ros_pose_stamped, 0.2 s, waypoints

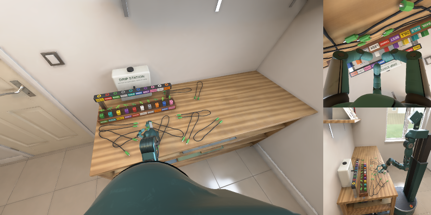R 469 -2 75, 86 20 -46, 25 63 74, 25, tips 0 -20 137, 18 10 136, -18 10 137. Base. Camera 104 -18 708, 62 -15 -77, -24 -97 0
pose: {position: {x: 0.4691, y: -0.0024, z: 0.0753}, orientation: {x: 0.317, y: 0.795, z: 0.293, w: 0.426}}
gripper: {position: 0.0246}
thumb: {thumb_x: 0.0000, thumb_y: -0.0204, thumb_z: 0.1365}
index: {index_x: 0.0178, index_y: 0.0103, index_z: 0.1362}
middle: {middle_x: -0.0181, middle_y: 0.0105, middle_z: 0.1365}
base: {forward: 0.0000, left: 0.0000, turn_left: 0.000}

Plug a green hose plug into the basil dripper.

pose: {position: {x: 0.4792, y: 0.0026, z: 0.0682}, orientation: {x: 0.075, y: 0.907, z: 0.208, w: 0.359}}
thumb: {thumb_x: 0.0000, thumb_y: -0.0203, thumb_z: 0.1365}
index: {index_x: 0.0174, index_y: 0.0106, index_z: 0.1363}
middle: {middle_x: -0.0183, middle_y: 0.0103, middle_z: 0.1365}
base: {forward: -0.0001, left: 0.0000, turn_left: -0.001}
